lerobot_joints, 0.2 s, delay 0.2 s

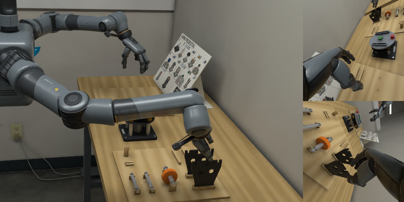R joints 49 66 -27 55 112 -78 -111, 675 -464 1010, 54 2 -84, -1 100 2, 31, tips 17 23 124, 26 70 124, 6 71 125, -13 40 66. L joints 44 80 -33 122 84 -63 13, 557 206 1074, -1 0 -100, -78 63 1, 75, tips 17 -1 123, 28 -92 125, 6 -92 124, -13 -40 67. Torso joints 671. Base. Camera 171 -1664 1723, 23 89 -39, 97 -22 6
{"right_j1.pos": 49.3, "right_j2.pos": 65.6, "right_j3.pos": -27.1, "right_j4.pos": 54.9, "right_j5.pos": 112.2, "right_j6.pos": -77.8, "right_j7.pos": -110.7, "right_grip.pos": 32, "right_thumb_x.pos": 16.7, "right_thumb_y.pos": 23.0, "right_thumb_z.pos": 123.5, "right_index_x.pos": 25.7, "right_index_y.pos": 70.3, "right_index_z.pos": 124.5, "right_middle_x.pos": 5.6, "right_middle_y.pos": 70.5, "right_middle_z.pos": 124.5, "right_ring_x.pos": -13.1, "right_ring_y.pos": 40.4, "right_ring_z.pos": 66.4, "left_j1.pos": 44.0, "left_j2.pos": 79.8, "left_j3.pos": -33.5, "left_j4.pos": 122.1, "left_j5.pos": 84.1, "left_j6.pos": -62.7, "left_j7.pos": 13.0, "left_grip.pos": 78, "left_thumb_x.pos": 16.5, "left_thumb_y.pos": -0.8, "left_thumb_z.pos": 123.3, "left_index_x.pos": 27.7, "left_index_y.pos": -92.4, "left_index_z.pos": 124.7, "left_middle_x.pos": 5.6, "left_middle_y.pos": -92.3, "left_middle_z.pos": 124.4, "left_ring_x.pos": -13.1, "left_ring_y.pos": -40.2, "left_ring_z.pos": 66.6, "t1.pos": 671.2, "forward.pos": 0.0, "left.pos": 0.0, "turn_left.pos": 0.0}

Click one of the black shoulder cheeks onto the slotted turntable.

{"right_j1.pos": 47.6, "right_j2.pos": 63.2, "right_j3.pos": -27.7, "right_j4.pos": 54.2, "right_j5.pos": 110.4, "right_j6.pos": -75.4, "right_j7.pos": -112.2, "right_grip.pos": 21, "right_thumb_x.pos": 16.7, "right_thumb_y.pos": 28.8, "right_thumb_z.pos": 123.5, "right_index_x.pos": 25.5, "right_index_y.pos": 65.0, "right_index_z.pos": 124.5, "right_middle_x.pos": 5.6, "right_middle_y.pos": 63.8, "right_middle_z.pos": 124.5, "right_ring_x.pos": -13.3, "right_ring_y.pos": 39.8, "right_ring_z.pos": 66.3, "left_j1.pos": 44.0, "left_j2.pos": 79.8, "left_j3.pos": -33.5, "left_j4.pos": 122.0, "left_j5.pos": 84.1, "left_j6.pos": -62.7, "left_j7.pos": 13.0, "left_grip.pos": 79, "left_thumb_x.pos": 16.6, "left_thumb_y.pos": -0.8, "left_thumb_z.pos": 123.3, "left_index_x.pos": 27.4, "left_index_y.pos": -92.6, "left_index_z.pos": 124.7, "left_middle_x.pos": 5.6, "left_middle_y.pos": -92.5, "left_middle_z.pos": 124.4, "left_ring_x.pos": -13.2, "left_ring_y.pos": -40.2, "left_ring_z.pos": 66.7, "t1.pos": 671.2, "forward.pos": 0.0, "left.pos": 0.0, "turn_left.pos": 0.0}
